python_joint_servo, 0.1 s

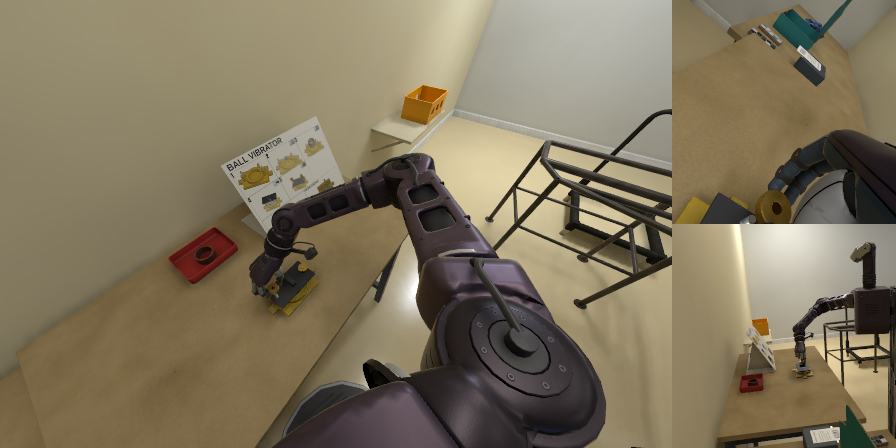R joints 80 42 -107 101 110 -43 -57, 420 -57 99, 0 0 -100, -18 98 0, 21, tips 13 22 104, 20 55 105, 5 55 105, -9 35 47, -18 35 43. Torso joints 772. Base. Head -34 49. Camera 116 -47 640, 54 -37 -75, -56 -83 0
arm.servo_j([1.393, 0.732, -1.869, 1.757, 1.922, -0.743, -0.999])
arm.gripper.move(0.021)
arm.move_thumb(0.013, 0.022, 0.104)
arm.move_index(0.020, 0.055, 0.105)
arm.move_middle(0.005, 0.055, 0.105)
arm.move_ring(-0.009, 0.035, 0.047)
arm.move_little(-0.018, 0.035, 0.043)
torso.move(0.772)
base.move(0.000, 0.000, 0.000)
head.move(-0.600, 0.849)

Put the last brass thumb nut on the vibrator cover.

arm.servo_j([1.382, 0.727, -1.868, 1.745, 1.921, -0.740, -1.008])
arm.gripper.move(0.006)
arm.move_thumb(0.015, 0.035, 0.101)
arm.move_index(0.019, 0.048, 0.103)
arm.move_middle(0.005, 0.050, 0.103)
arm.move_ring(-0.009, 0.036, 0.047)
head.move(-0.597, 0.848)
